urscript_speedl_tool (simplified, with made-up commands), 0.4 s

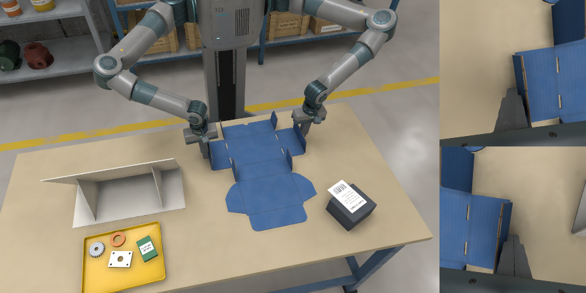R -99 1054 804, 6 100 1, -98 6 -19, 0. L 321 1055 889, -5 100 -1, -98 -5 -19, 0. Base. Camera 1068, -3 78 63, 100 4 0

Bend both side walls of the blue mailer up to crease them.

right: speedl(in_tool([-0.001, -0.054, -0.090, 0.04, 0.00, 0.00]), a=5)
right: rq_move(245)
left: speedl(in_tool([0.000, 0.054, -0.089, -0.06, 0.00, 0.00]), a=5)
left: rq_move(255)
set_base([0.000, 0.000, 0.000])
